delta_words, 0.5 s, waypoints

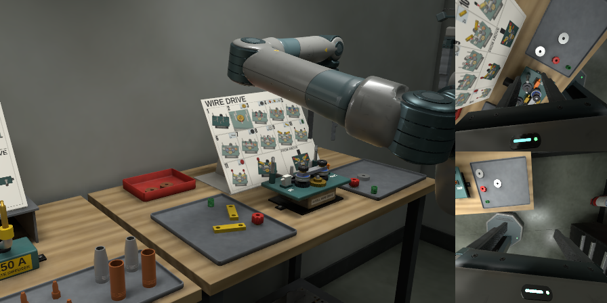R 699 179 1334, 0 100 0, 89 0 46, 128. L 289 333 1296, 0 100 -1, 98 0 -21, 56. Base. Camera 499, 0 29 96, 100 -1 0

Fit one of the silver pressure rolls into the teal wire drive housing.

R right 0 tipaway 0 L right 58 down 115 away 49 tipaway 1 B500500500
